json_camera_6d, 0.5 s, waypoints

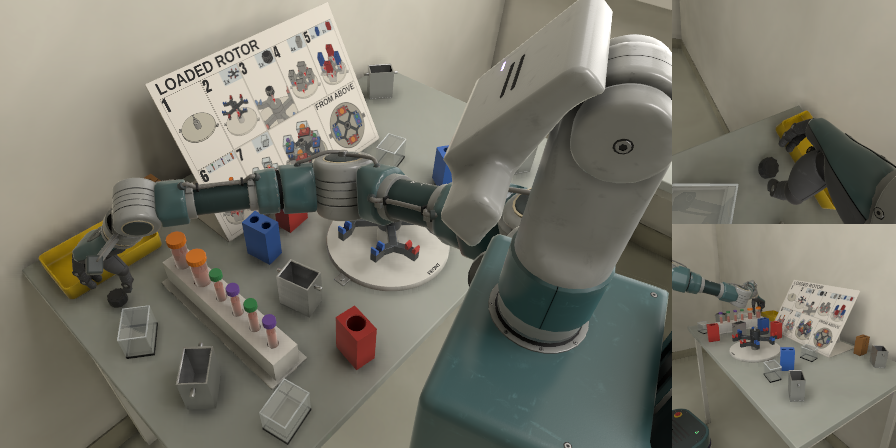R -405 106 957, 1 71 70, -97 -17 19, 50, tips 15 15 124, 24 80 125, 6 79 125, -10 40 66, -22 39 60. Base. Camera 1583, -1 -71 -71
{"arm": {"position": [-0.405, 0.106, 0.957], "rotation": [-0.254, 0.684, -0.684, -0.967, -0.172, 0.188], "gripper": 0.050, "thumb": [0.015, 0.015, 0.124], "index": [0.024, 0.080, 0.125], "middle": [0.006, 0.079, 0.125], "ring": [-0.010, 0.040, 0.066], "little": [-0.022, 0.039, 0.060]}, "base": [0.000, 0.000, 0.000]}

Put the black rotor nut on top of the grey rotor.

{"arm": {"position": [-0.403, 0.128, 0.977], "rotation": [-0.257, 0.685, -0.682, -0.966, -0.174, 0.190], "gripper": 0.035, "thumb": [0.015, 0.023, 0.124], "index": [0.024, 0.072, 0.125], "middle": [0.006, 0.071, 0.125], "ring": [-0.010, 0.040, 0.066], "little": [-0.021, 0.039, 0.060]}, "base": [0.000, -0.001, -0.001]}
